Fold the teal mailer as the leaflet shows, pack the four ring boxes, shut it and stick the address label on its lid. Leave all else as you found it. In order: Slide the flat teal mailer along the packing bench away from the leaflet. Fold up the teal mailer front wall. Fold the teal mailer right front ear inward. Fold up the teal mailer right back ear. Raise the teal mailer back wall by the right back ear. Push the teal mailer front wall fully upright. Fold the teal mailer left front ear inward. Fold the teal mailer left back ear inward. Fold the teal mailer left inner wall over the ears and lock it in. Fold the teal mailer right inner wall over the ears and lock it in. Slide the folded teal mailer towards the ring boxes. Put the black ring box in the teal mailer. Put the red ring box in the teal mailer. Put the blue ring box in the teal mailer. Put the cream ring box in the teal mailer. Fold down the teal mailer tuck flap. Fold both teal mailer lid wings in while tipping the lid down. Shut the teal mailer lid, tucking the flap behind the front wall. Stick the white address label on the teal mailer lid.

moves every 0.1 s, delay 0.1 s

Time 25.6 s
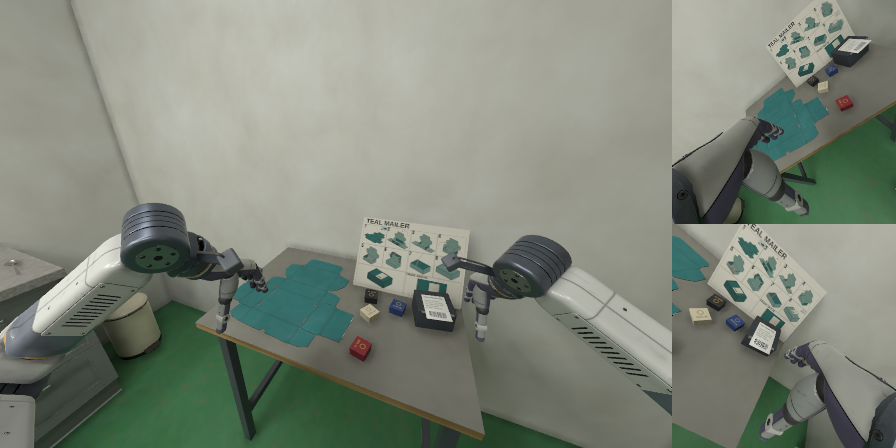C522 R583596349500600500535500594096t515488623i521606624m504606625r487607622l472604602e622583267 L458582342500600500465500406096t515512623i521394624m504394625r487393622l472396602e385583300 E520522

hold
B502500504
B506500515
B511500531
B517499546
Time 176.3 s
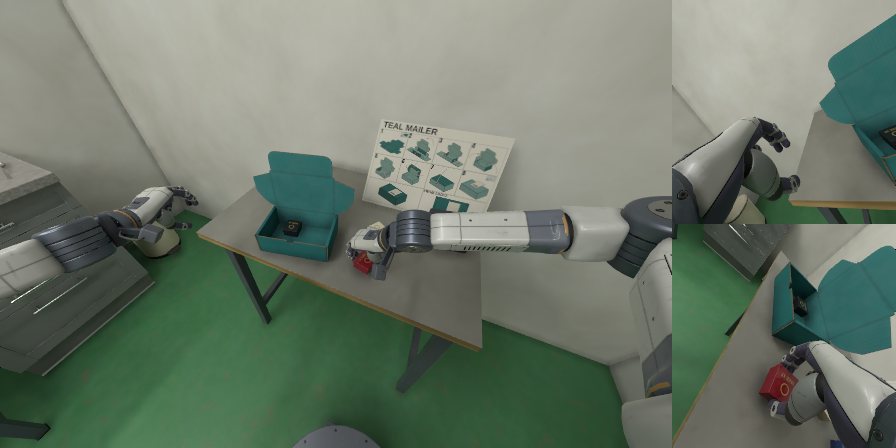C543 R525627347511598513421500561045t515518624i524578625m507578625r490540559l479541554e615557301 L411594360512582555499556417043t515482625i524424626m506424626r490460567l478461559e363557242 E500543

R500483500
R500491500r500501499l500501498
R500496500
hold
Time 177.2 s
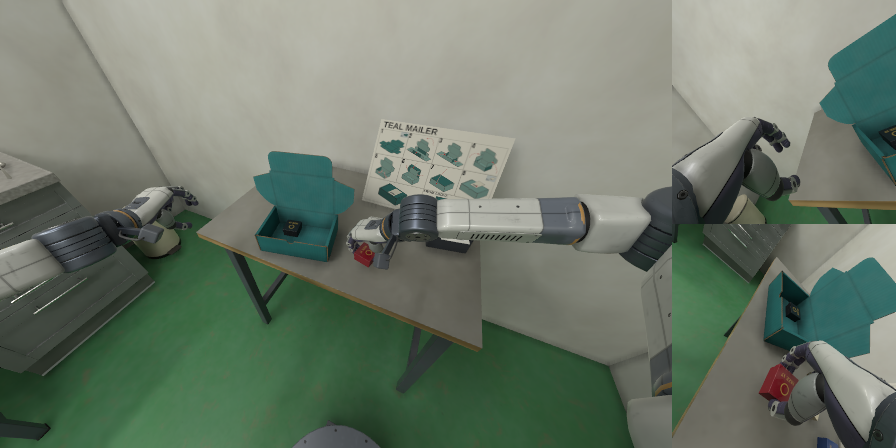C543 R525619347511599513421500561045t515518624i524578625m507578625r490543556l478542551e615553300 L411594360512582555499556417043t515482625i524424626m506424626r490460567l478461559e363557242 E500543

R482473510501493499500
R469481516501488499500
R460489522502484499500
R454495525503483499500
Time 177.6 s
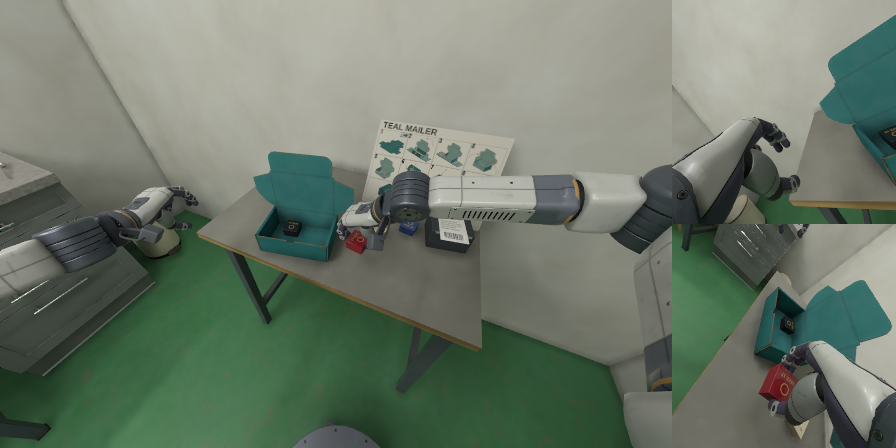C543 R517610352510598516414500552045t515518624i524578625m507578625r490543556l478542551e611547303 L411594360512582555499556417043t515482625i524424626m506424626r490460567l478461559e363557242 E500543

R453497524502484499500
R451497521501486500500e456501522
R450499518500489500500e454504520
R448500516500492501500e451504518
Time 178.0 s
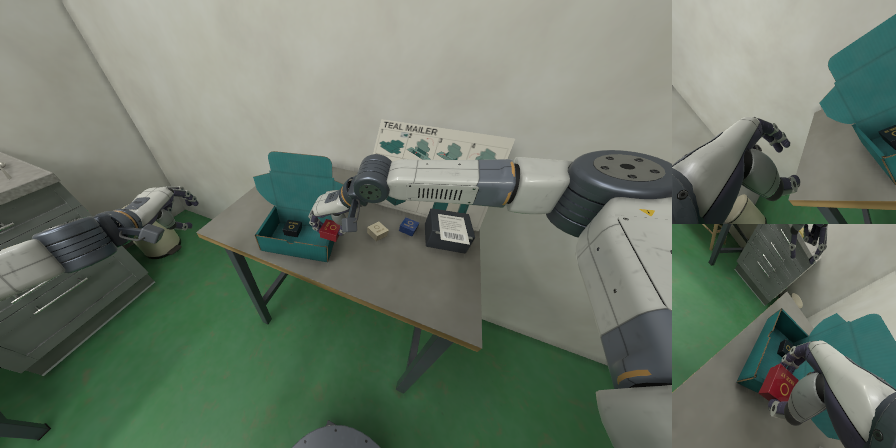C543 R499609361507598519406501533045t515518624i524578625m507578625r490543556l478542551e595547312 L411594360512582555499556417043t515482625i524424626m506424626r490460567l478461559e363557242 E500543

R448501514499494501500
R448500514499495501500
R448501513498496501500
R454505512498497501500
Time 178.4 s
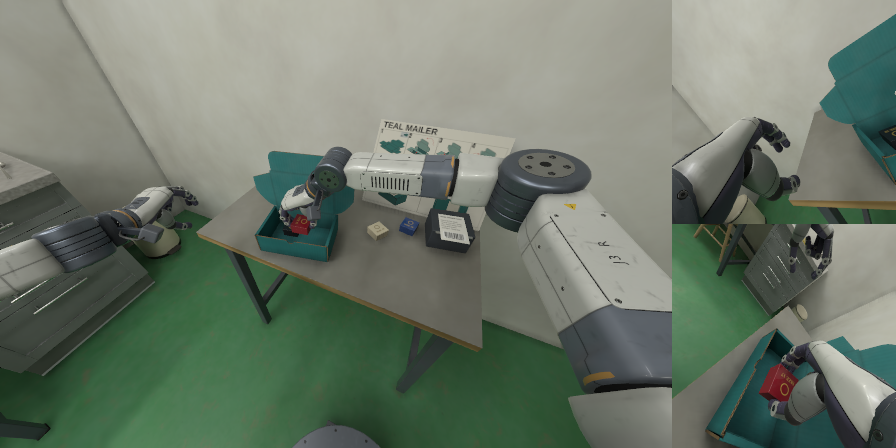C543 R478609366505598518403500525045t515518624i524578625m507578625r490543556l478542551e576550319 L411594360512582555499556417043t515482625i524424626m506424626r490460567l478461559e363557242 E500543

R464513509499497500500
R478524506500498500500e473515501
R490534502e486516500
R498537501
